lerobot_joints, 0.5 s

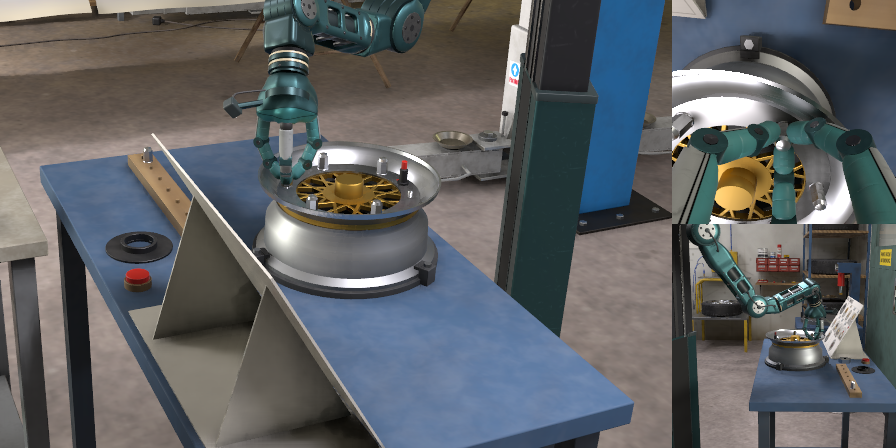R joints -52 29 83 25 -81 144, 354 427 131, -1 -1 -100, 2 -100 1, 9, tips 0 -13 151, 10 6 150, -12 7 151. Torso joints 824. Base. Camera 265 2001 813, 1 -90 -44, -100 -3 4
{"j1.pos": -52.2, "j2.pos": 29.2, "j3.pos": 82.7, "j4.pos": 24.6, "j5.pos": -80.6, "j6.pos": 143.8, "grip.pos": 6, "thumb_x.pos": 0.0, "thumb_y.pos": -12.6, "thumb_z.pos": 151.0, "index_x.pos": 10.1, "index_y.pos": 5.8, "index_z.pos": 150.4, "middle_x.pos": -11.6, "middle_y.pos": 6.7, "middle_z.pos": 150.7, "t1.pos": 824.1, "forward.pos": 0.0, "left.pos": 0.0, "turn_left.pos": 0.0}

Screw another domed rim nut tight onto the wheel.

{"j1.pos": -50.6, "j2.pos": 32.3, "j3.pos": 79.2, "j4.pos": 33.2, "j5.pos": -88.5, "j6.pos": 127.6, "grip.pos": 10, "thumb_x.pos": 0.0, "thumb_y.pos": -16.1, "thumb_z.pos": 150.7, "index_x.pos": 12.8, "index_y.pos": 7.8, "index_z.pos": 150.5, "middle_x.pos": -14.2, "middle_y.pos": 8.4, "middle_z.pos": 150.5, "t1.pos": 824.2, "forward.pos": 0.0, "left.pos": 0.0, "turn_left.pos": 0.0}
